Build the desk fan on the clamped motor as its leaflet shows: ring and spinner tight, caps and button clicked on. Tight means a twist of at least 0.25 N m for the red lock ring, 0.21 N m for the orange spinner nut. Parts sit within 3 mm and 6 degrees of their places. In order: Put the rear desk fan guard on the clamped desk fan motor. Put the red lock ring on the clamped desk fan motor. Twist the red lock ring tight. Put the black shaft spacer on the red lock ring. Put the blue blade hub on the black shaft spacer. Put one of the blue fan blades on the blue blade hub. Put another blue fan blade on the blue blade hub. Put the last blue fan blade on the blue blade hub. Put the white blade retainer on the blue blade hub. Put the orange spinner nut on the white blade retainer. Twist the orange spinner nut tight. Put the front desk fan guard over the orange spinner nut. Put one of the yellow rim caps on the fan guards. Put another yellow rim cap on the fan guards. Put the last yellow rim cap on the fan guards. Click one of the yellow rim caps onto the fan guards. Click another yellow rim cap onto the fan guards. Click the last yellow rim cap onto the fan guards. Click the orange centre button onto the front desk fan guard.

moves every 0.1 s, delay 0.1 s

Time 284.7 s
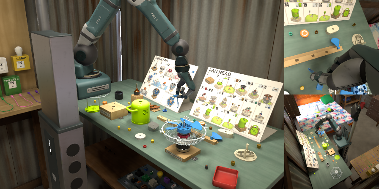C519 R542605534456589510588545482000t543534623i521542616m505540564e479482541

R497524540497478493500
R497525534497482493500
R497527528498485493500
R498528524498488493500
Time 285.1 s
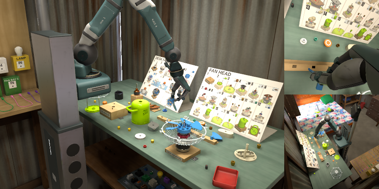C519 R541616549465593492593535509000t543534623i521542616m505540564e484485548

R498527522499489494500
R498524518499492495500
R498521513500494496500
R498517507
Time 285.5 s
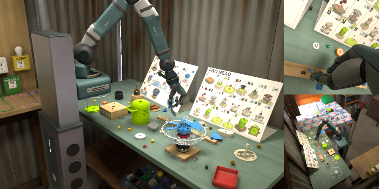C519 R541628557475596486593528523000t543534623i521542616m505540564e490490552

R499513503500499499500
R500509501
R500505501
hold
